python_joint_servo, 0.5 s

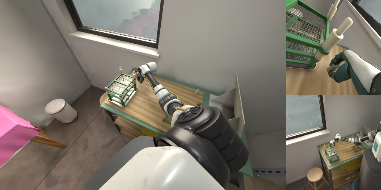R joints 28 30 70 34 -65 -10, 562 -457 84, -2 2 -100, 100 -1 -2, 11, tips 16 33 124, 24 60 125, 6 58 125, -10 43 56, -22 41 51. Torso joints 409. Base. Head -40 52. Camera 54 -53 705, 47 -40 -79, -64 -77 0
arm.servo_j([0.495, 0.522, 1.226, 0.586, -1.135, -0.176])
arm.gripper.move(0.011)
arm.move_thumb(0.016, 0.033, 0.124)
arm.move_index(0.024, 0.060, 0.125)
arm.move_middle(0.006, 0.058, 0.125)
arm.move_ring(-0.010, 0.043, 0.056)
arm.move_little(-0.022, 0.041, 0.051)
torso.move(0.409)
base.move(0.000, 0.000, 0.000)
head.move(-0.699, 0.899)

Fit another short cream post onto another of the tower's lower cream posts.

arm.servo_j([0.497, 0.520, 1.218, 0.585, -1.135, -0.178])
arm.gripper.move(0.000)
arm.move_thumb(0.016, 0.048, 0.119)
arm.move_index(0.023, 0.052, 0.122)
arm.move_middle(0.005, 0.051, 0.122)
arm.move_ring(-0.011, 0.042, 0.056)
arm.move_little(-0.021, 0.041, 0.052)
torso.move(0.428)
